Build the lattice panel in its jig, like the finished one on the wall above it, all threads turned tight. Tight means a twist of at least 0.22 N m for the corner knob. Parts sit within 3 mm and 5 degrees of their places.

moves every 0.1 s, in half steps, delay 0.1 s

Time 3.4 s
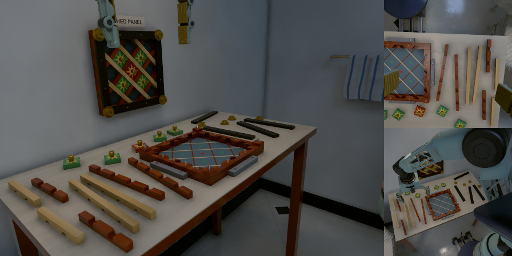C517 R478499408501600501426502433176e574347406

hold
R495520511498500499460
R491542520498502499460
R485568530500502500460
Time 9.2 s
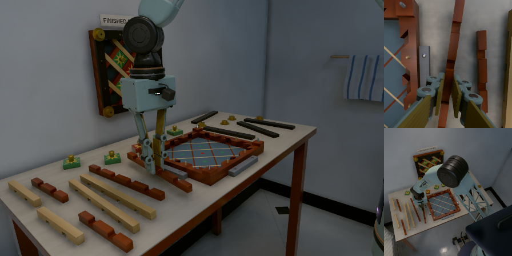C517 R471575425500600500424500435015e546402417

R525430537500518500500
R539460560501528498500
R549488573499534497500
R551496574499536497500
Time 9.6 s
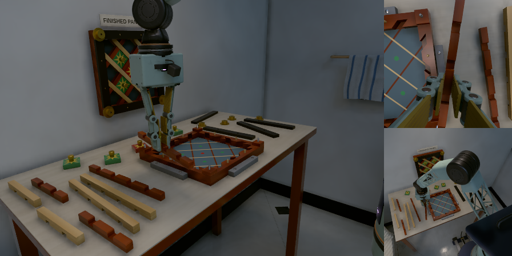C517 R476563432499600500417499444015e556393420

R551500574501536498500
R551502574503536499500
R551502574503534497500
R552502572502534496500
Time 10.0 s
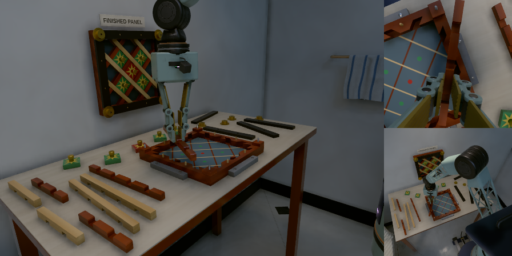C517 R488563450499600499404499471015e562390429

R546516570502532496500
R541534561503528499500
R527546538503518499500
R513542516503508499500
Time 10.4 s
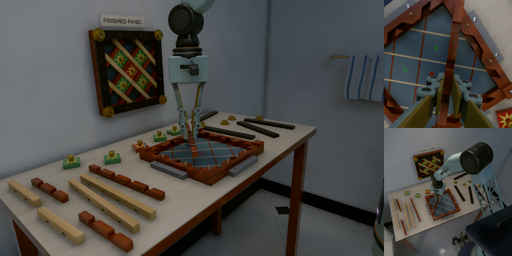C517 R497568463499600498400499492015e566390438

R503526503503502497500
R500510500
hold
hold
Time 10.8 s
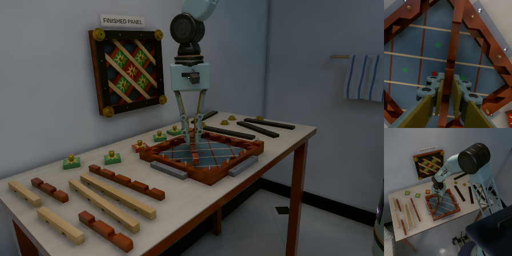C517 R498572464501600500400501494015e562392440

R500506500
R498514499
R498518499
R500516500
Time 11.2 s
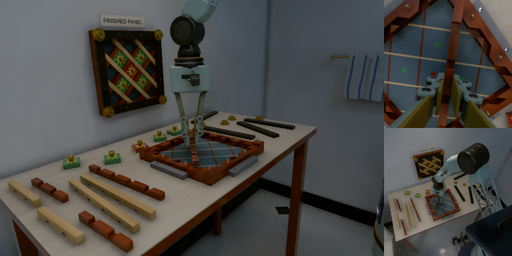C517 R498574464501600500400501494015e562393440

R502518501
R500524500
R500524500
R500518500
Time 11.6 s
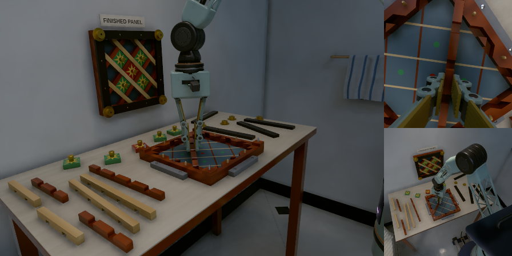C517 R498578464500600499400500495015e559395441

R500508500
R500506500
hold
hold
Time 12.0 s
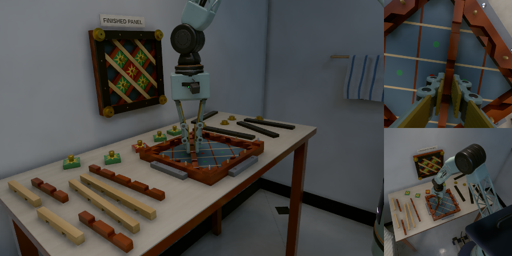C517 R498579464500600500400500494015e558396441

hold
hold
R500500500500500500510
hold
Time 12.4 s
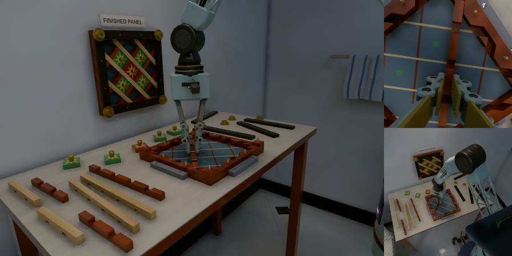C517 R498579464500600500400500494015e558396441

hold
hold
hold
hold
R500474500
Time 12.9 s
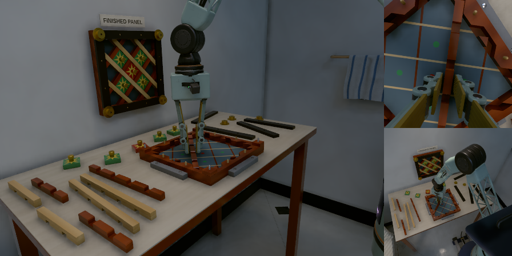C517 R498579464501600500400501494025e558396441

R497446497
R485420485500492500500
R467422471500484500503
R446446448500472500500
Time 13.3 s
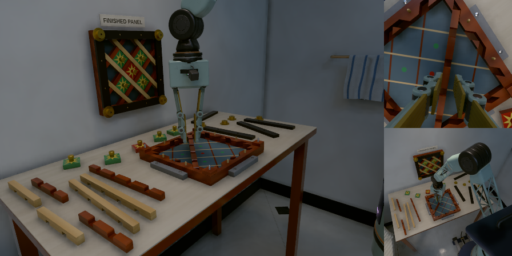C517 R497570463500600500400500492025e564391438

R426476433500464500500
R416500422499458497500
R417502421498458499500
R417502421499458502500
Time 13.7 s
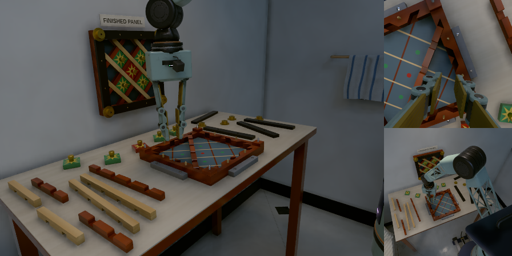C517 R481562449501600500406501465028e560391430

R416502422499458502500
R416502422498456504500
R416504422497458503500
R420506424497460503500
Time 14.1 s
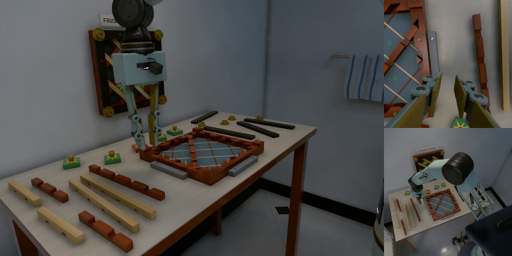C517 R466562435502600501419502442028e550398421

R422514429498462504500
R444524448498472504500
R467532471498482504500
R488528488
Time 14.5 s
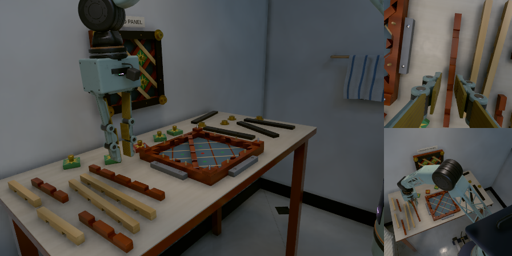C517 R450565420502600501437502422028e541406413

hold
hold
hold
R499520502
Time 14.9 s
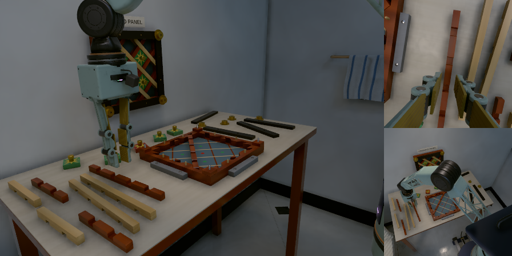C517 R449568419500600501439501421028e539408412

R499538502
R499554502
R500550500
R500544500499500502500
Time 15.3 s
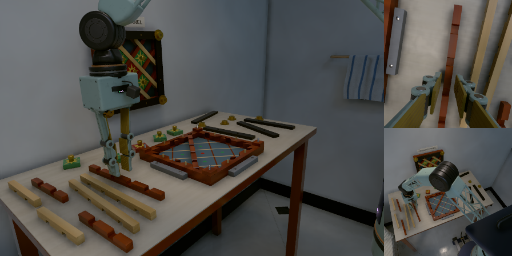C517 R449574419500600500439500421028e536411413

R500534500
R500518500
hold
R500500500
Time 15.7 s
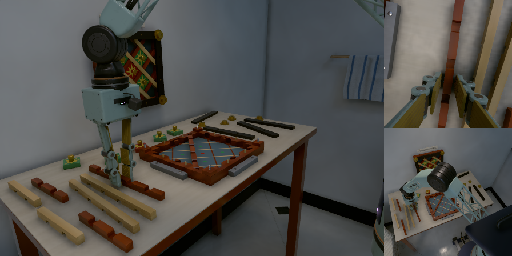C517 R449582419500600500439500421028e533414413

R500500500500500500472
hold
hold
hold
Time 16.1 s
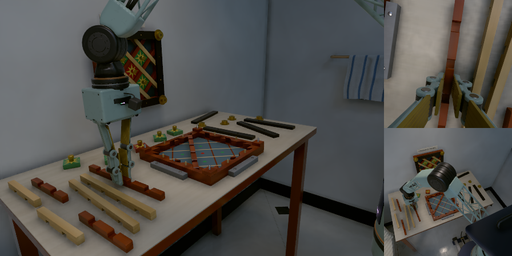C517 R449582419500600500439500421016e533414413

hold
hold
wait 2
R500474500
R502448501
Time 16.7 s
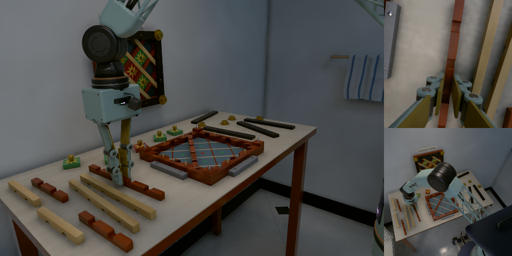C517 R449582419500600500439500421015e533414413

R508418506500502500500
R520414513500508500500
R547432533501518498500
R572464551499526497500
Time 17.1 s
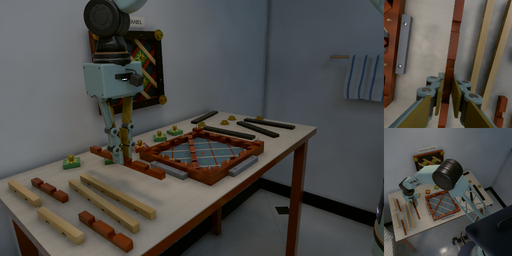C517 R451565421498600500436499423015e541406413

R585490561499532497500
R590496563499534497500
R590500565502534496500
R590502565502532496500
